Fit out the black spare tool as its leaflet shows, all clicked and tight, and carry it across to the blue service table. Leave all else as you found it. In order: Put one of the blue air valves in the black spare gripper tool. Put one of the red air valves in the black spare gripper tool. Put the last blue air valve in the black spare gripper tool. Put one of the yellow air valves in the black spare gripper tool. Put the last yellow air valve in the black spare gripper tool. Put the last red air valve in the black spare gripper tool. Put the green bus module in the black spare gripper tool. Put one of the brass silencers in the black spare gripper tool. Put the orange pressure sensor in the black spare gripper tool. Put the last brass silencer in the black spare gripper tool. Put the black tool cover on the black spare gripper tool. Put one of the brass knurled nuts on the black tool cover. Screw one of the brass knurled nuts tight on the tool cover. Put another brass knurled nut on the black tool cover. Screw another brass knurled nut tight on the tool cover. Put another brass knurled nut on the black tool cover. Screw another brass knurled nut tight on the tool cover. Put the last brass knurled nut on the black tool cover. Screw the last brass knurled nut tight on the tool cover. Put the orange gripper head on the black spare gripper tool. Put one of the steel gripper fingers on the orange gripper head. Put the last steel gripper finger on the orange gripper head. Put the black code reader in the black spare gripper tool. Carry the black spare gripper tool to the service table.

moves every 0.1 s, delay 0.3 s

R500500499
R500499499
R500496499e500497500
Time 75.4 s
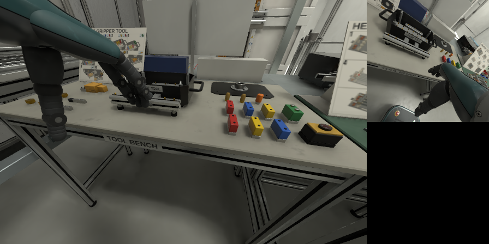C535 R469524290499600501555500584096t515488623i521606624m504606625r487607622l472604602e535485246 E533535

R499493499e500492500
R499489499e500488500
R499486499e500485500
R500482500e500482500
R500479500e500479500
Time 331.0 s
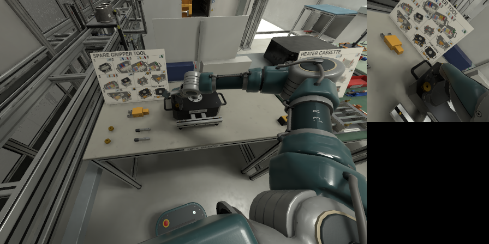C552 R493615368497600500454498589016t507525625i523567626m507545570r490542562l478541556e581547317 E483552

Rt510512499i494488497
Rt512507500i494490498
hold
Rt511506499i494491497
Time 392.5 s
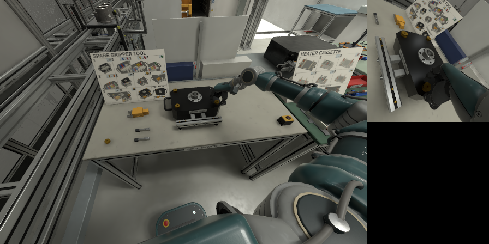C552 R547615376497600500427498568014t503527625i526566626m507545570r490542562l478540556e609559291 E483552

Rt510511499i493488497
Rt511507500i495492498
Rt511507499i495492497
Rt512507498
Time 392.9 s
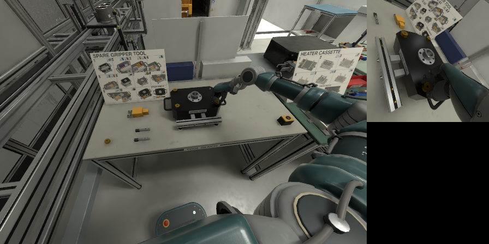C552 R547615376497600500427498568001t500535624i528558625m507545570r490542562l478540556e609559291 E483552

Rt512508498i494492496
Rt513509497i494491496
Ri493491496
Rt512512496
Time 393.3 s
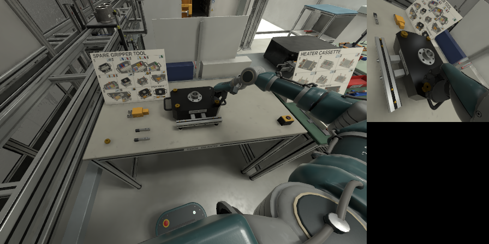C552 R547615376497600500427497568005t503532624i526560625m507545570r490542562l478540556e609559291 E483552

Rt510513496i496489496
Rt508513496
Rt502499500i498502500
Rt501496500i499505500
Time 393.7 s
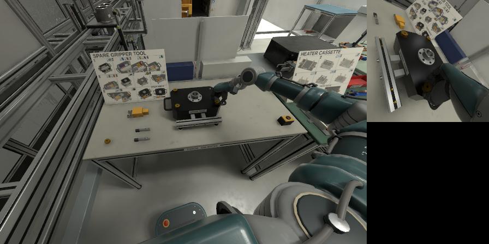C552 R547615376497600500427497568010t511529624i518564625m507545570r490542562l478540556e609559291 E483552

Rt499496500i500504500
Rt494498500i505502500
R499500499t488502500i511498500
Rt486506500i514494500
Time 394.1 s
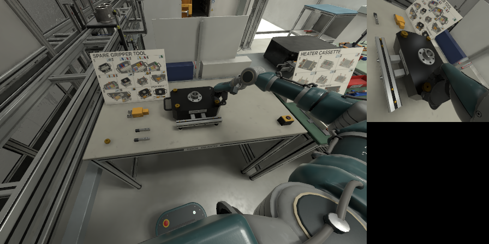C552 R547615375497600500427497568015t514526624i515567625m507545570r490542562l478540556e609559291 E483552

Rt490508500i511492500
Rt497509499i503491499
Rt506512499i496489498
Rt510515498i493488496
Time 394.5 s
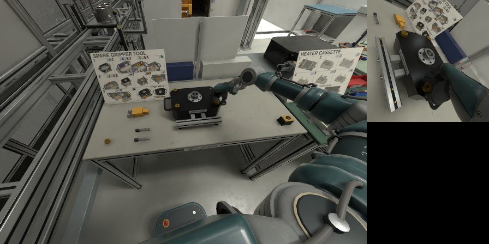C552 R547615376497600500427498568011t500528625i529565626m507545570r490542562l478540556e609559291 E483552

Rt512511499i494491497
hold
Rt510508498i495492497
Rt511509498i494493497
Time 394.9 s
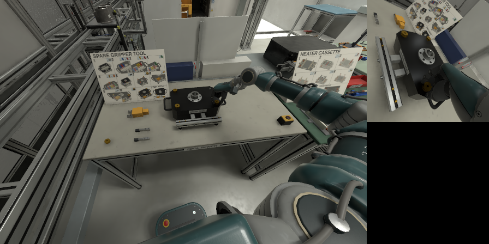C552 R547615376497600500427498568002t502534625i528557625m507545570r490542562l478540556e609559291 E483552

Rt512509497i494492496
Rt512510497i494492496
Rt511511496i494491496
Rt510512496i495490496
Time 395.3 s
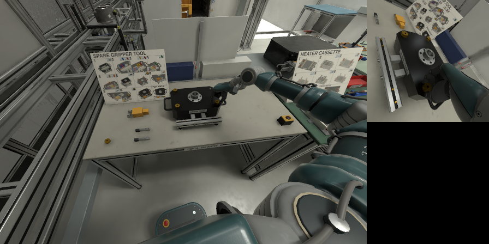C552 R547615376497600500427498568006t505531625i525560626m507545570r490542562l478540556e609559291 E483552

Rt509513496i497489496
R500499499t502500500i497501500
Rt500497500i498504500
Rt499496500i499505500
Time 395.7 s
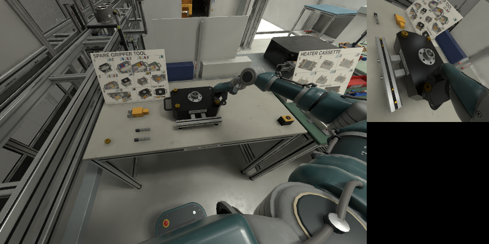C552 R547615376497600500427498568011t513528624i517563625m507545570r490542562l478540556e609559291 E483552

Rt496497500i503503500
Rt491501500i509500500
Rt486505500i513495500
Rt487508500i513493500
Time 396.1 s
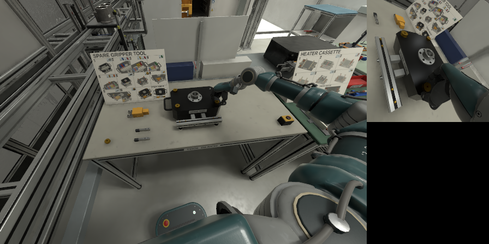C552 R547615376497600500427498568016t514525624i515568625m507545570r490542562l478540556e609559291 E483552

Rt493508499i506492499
Rt503510499i499490498
Rt509513498i493488497
Rt510514498i493488497
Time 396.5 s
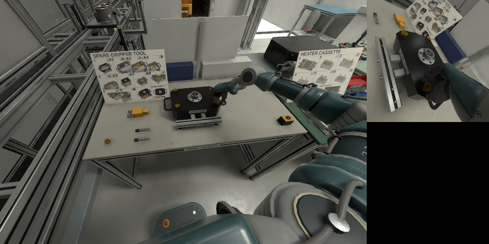C552 R547615376497600500427497568009t499530625i531563626m507545570r490542562l478540556e609559291 E483552

Rt510507500i494492498
Rt511507499i495492497
Ri495492496
Rt512509497i495492496
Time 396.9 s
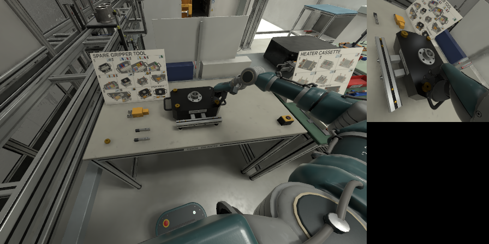C552 R547615376497600500427497568002t501535624i528558625m507545570r490542562l478540556e609559291 E483552

Rt512510497i494491496
Rt512510496i494491496
Rt511511496i494490496
Rt510513496
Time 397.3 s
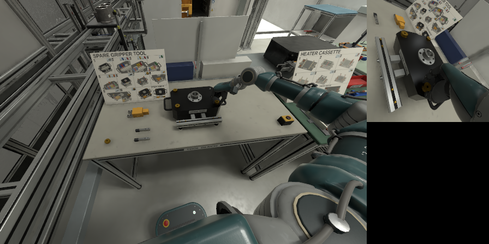C552 R547615376497600500427497568007t505531624i524561625m507545570r490542562l478540556e609559291 E483552

hold
Rt502498500i499502500
Rt501496500i500505500
Rt498496500i501504500
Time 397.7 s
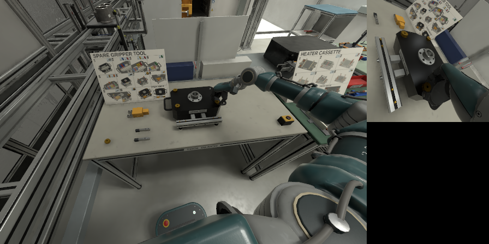C552 R547615376497600500427497568011t513528624i516564625m507545570r490542562l478540556e609559291 E483552

Rt493499500i506501500
Rt488503500i512497500
Rt486507500i513493500
Rt491508500i509492500
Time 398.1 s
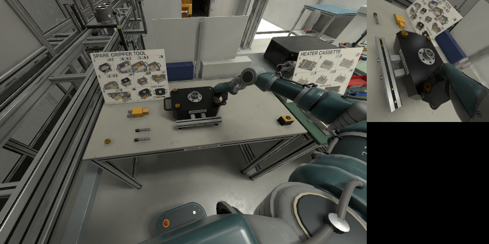C552 R547615376497600500427497568017t513525624i516568625m507545570r490542562l478540556e609559291 E483552

Rt499509499i502491499
Rt507512499i495489498
Rt510515498i493488496
R499500499t510508499i494492497
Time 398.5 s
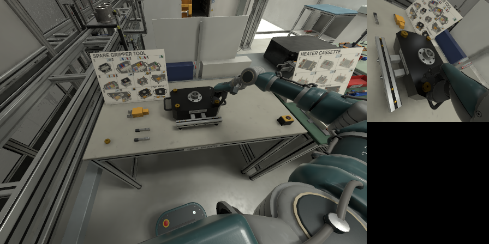C552 R547615376497600500427498568008t498530625i531561626m507545570r490542562l478540556e609559291 E483552

Rt510507499
Rt511507499i495493497
Rt511508498i494492496
Rt512509497i494492496
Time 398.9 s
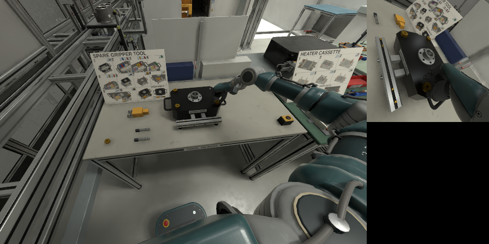C552 R547615376497600500427497568002t501534624i527558625m507545570r490542562l478540556e609559291 E483552

Rt512510497i494491496
Rt512511496i495490496
Rt511512496i496489496
Ri497488496
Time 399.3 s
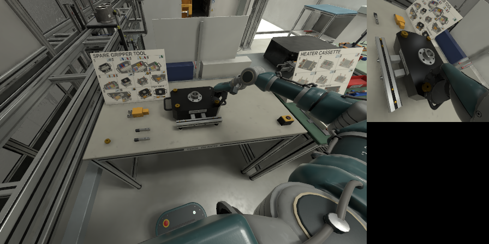C552 R547615376497600500427498568008t506531624i523562625m507545570r490542562l478540556e609559291 E483552

Rt503499500i497501500
Rt501496500i499504500
Rt500496500i500505500
Rt496498500i505503500
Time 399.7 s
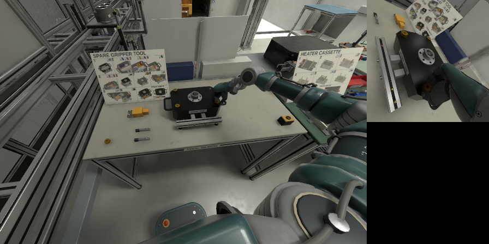C552 R547615376497600500427498568011t514529624i515564625m507545570r490542562l478540556e609559291 E483552

Rt490501500i510499500
Rt486506500i514494500
Rt487508500i511492500
Rt495509499i504492499
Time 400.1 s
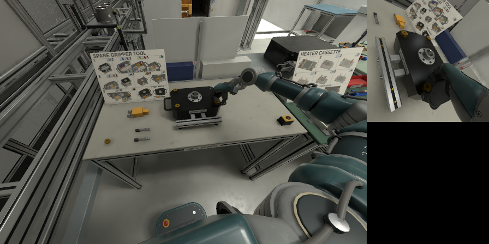C552 R547615376497600500427498568017t511525624i518569625m507545570r490542562l478540556e609559291 E483552

Rt504511499i497490498
Rt510514499i493488497
Rt513511499
Ri495491497
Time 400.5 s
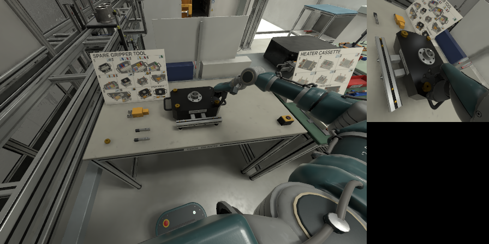C552 R547615376497600500427498568006t498531624i530560625m507545570r490542562l478540556e609559291 E483552

hold
Rt511509498i495492496
Rt512509497i494492496
Rt512509497i493492496
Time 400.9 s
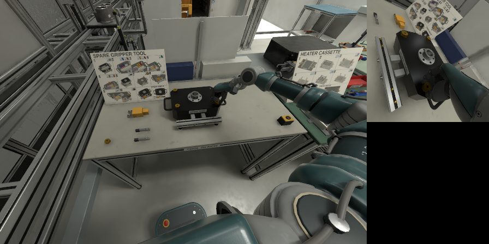C552 R547615376497600500427498568004t502533624i527558625m507545570r490542562l478540556e609559291 E483552

Rt512510496i493491496
Rt511512496
Rt510513496i497489496
Rt504500500i497501500
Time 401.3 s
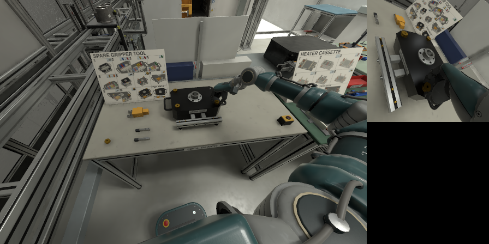C552 R547615376497600500427498568008t507530624i522562625m507545570r490542562l478540556e609559291 E483552

Rt502497500i498503500
Rt501495500i499505500
Rt498497500i502503500
Rt492500500i508501500
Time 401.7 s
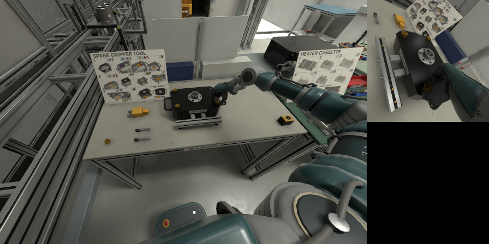C552 R547615376497600500427498568012t514528624i516565625m507545570r490542562l478540556e609559291 E483552

Rt487504500i513496500
Rt486507500i513493500
Rt492508500i508492500
Rt501510500i500491499
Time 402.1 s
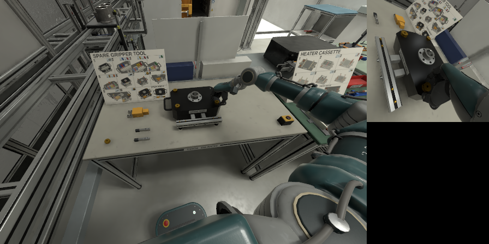C552 R547615376497600500427498568016t509525624i521568625m507545570r490542562l478540556e609559291 E483552

Rt508513499i494488497
Rt511515498i493488496
Rt511511499i494491497
Rt510509498
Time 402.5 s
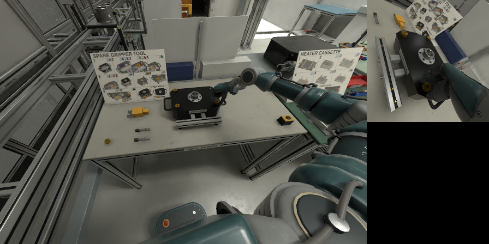C552 R547615376497600500427498568006t499531625i530558625m507545570r490542562l478540556e609559291 E483552

Rt510508498i494492497
Rt511509497i494492496
Rt512510497i494492496
Ri494491496
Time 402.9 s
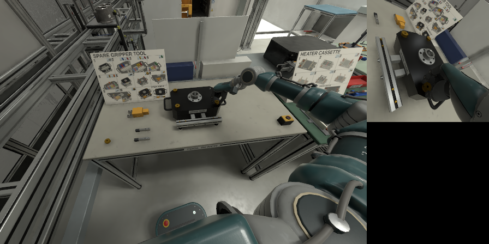C552 R547615376497600500427498568004t503533625i527558625m507545570r490542562l478540556e609559291 E483552

Rt511512496i494490496
Rt510513496
Rt509514496
Rt502499500i498502500
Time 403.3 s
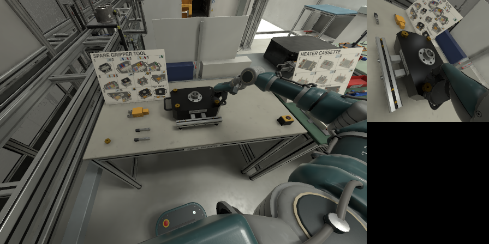C552 R547615376497600500427498568009t509529625i520562626m507545570r490542562l478540556e609559291 E483552

Rt500496499i499505500
Rt498496500i500505500
Rt494498500i506502500
Rt488502500i511498500
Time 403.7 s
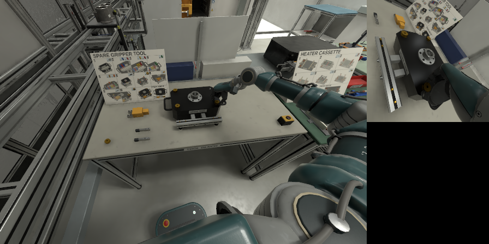C552 R547615376497600500427498568012t515528624i515565626m507545570r490542562l478540556e609559291 E483552

Rt486507500i514494500
Rt489508500i510492500
Rt497509499i503492499
Rt506511499i496489498
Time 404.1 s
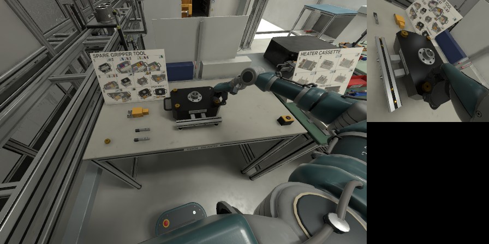C552 R547615376497600500427498568015t505526624i524567626m507545570r490542562l478540556e609559291 E483552

Rt510514498i493488496
Rt512511499i494491497
Rt510508499
Ri495492497
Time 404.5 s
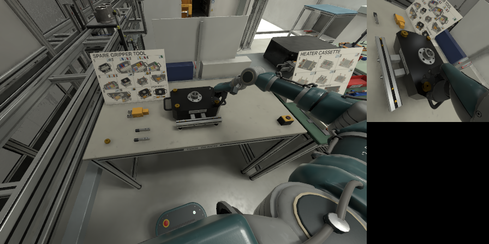C552 R547615376497600500427498568005t499531624i529559625m507545570r490542562l478540556e609559291 E483552

Rt511508498i494492497
Rt511509497i493492496
Rt512510497i494491496
Rt511512496i495490496
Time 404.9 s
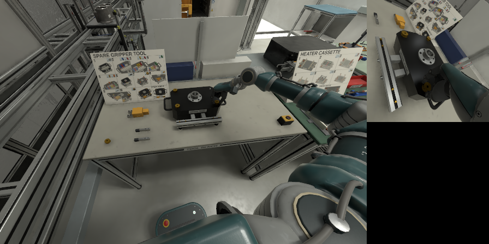C552 R547615376497600500427498568004t503533625i526559625m507545570r490542562l478540556e609559291 E483552

Rt511513496i496489496
Ri497489496
Rt503500500i497501500
Rt501497500i499504500
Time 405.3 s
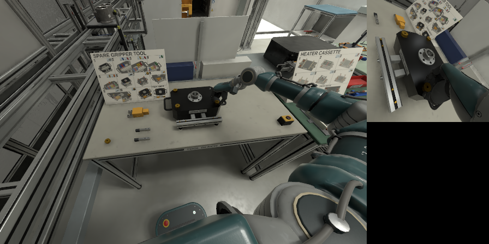C552 R547615376497600500427498568010t510529624i519563626m507545570r490542562l478540556e609559291 E483552

Rt500496500i500504500
Rt496497499i503503499
Rt490500500i508500500
Rt486505500i513496500
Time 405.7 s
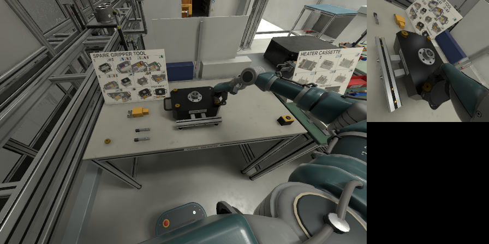C552 R547615376497600500427498568014t514527624i516567626m507545570r490542562l478540556e609559291 E483552

Rt487508500i513493500
Rt494509499i506492499
Rt502510499i498490498
Rt509513498i493488497
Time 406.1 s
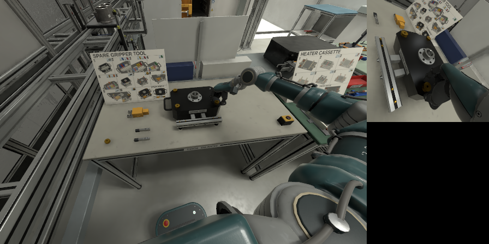C552 R547616376497600500427498568013t502527624i527566625m507545570r490542562l478540556e609559291 E483552

Rt510515498i493488497
Rt512511499i495491497
Ri495492497
Rt511508499i495492497
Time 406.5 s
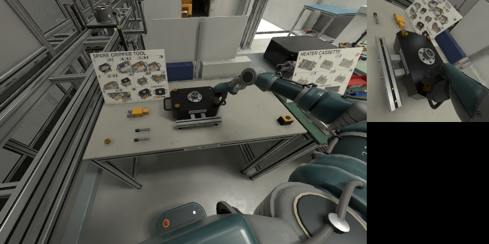C552 R547615376497600500427498568002t501534624i528558625m507545570r490542562l478540556e609559291 E483552

Rt511508497i494492496
Rt512509497i494491496
Rt512510496i494491496
Rt512512496i495490496
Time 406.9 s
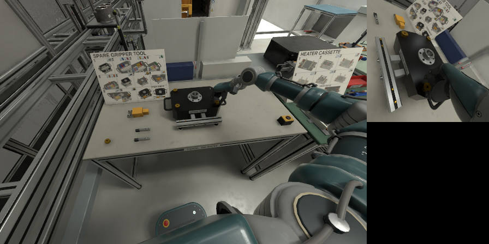C552 R547615376497600500427497568005t504532625i526560626m507545570r490542562l478540556e609559291 E483552

Ri496489496
hold
Rt501498500i498502500
Rt500495500i499505500
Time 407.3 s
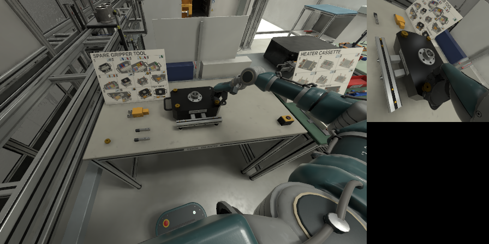C552 R547615376497600500427498568011t512529624i518564625m507545570r490542562l478540556e609559291 E483552

Rt498496500i501504500
Rt492499500i506501500
Rt487503500i512497500
Rt486507500i514493500
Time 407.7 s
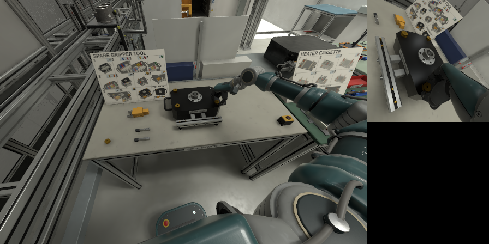C552 R547615376497600500427498568015t514526624i515567625m507545570r490542562l478540556e609559291 E483552

Rt491508500i509492500
Rt499509500i501492499
Rt507512499i495489498
Rt510515498i493488496
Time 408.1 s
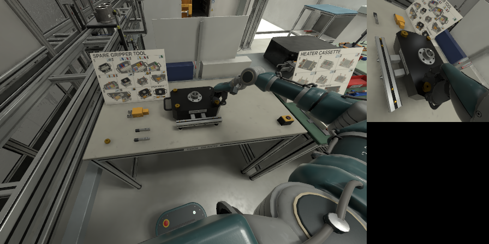C552 R547615376497600500427498568010t500529624i530563626m507545570r490542562l478540556e609559291 E483552

Rt512511499i494491497
hold
Rt511508498i495492496
Ri494492496
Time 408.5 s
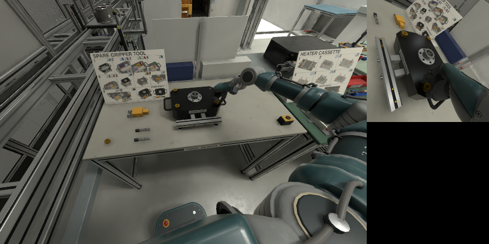C552 R547615376497600500427498568002t502534625i528558625m507545570r490542562l478540556e609559291 E483552

Rt512509497i494492496
Rt512510497i494491496
Rt512511496i495490496
Rt511512496i495489496
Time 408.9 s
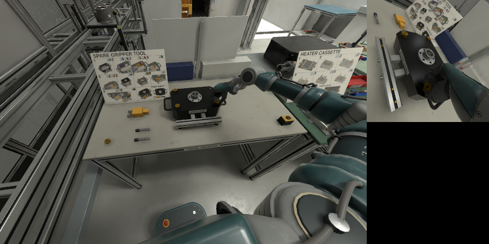C552 R547615376497600500427498568006t504532624i524561625m507545570r490542562l478540556e609559291 E483552

hold
Rt503499500i497501500
Rt501496500i499504500
Rt500496500i500504500
